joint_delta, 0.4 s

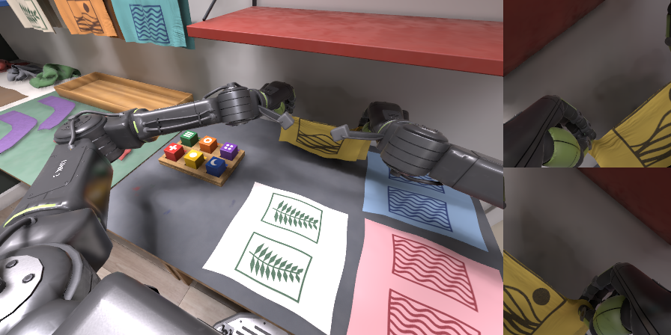R joints 92 32 -88 108 -158 70 -99, 601 -44 131, 56 8 -82, 81 11 57, 0, tips 16 47 121, 21 60 125, 5 58 124, -12 55 122, -27 57 109. L joints 80 52 -74 112 28 -53 64, 606 161 132, 57 -14 -81, -79 17 -58, 0, tips 15 -53 119, 21 -57 125, 4 -54 123, -12 -53 121, -28 -55 109. Torso joints 276. Base. Head 25 45. Camera 96 35 427, 64 30 -71, 42 -91 0

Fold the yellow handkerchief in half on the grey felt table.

Rt502519490i499484494m500494497r500500500l500500500 L499499500503498497502500t504486492i499516493m500503499r500499500l500500500 B500500500
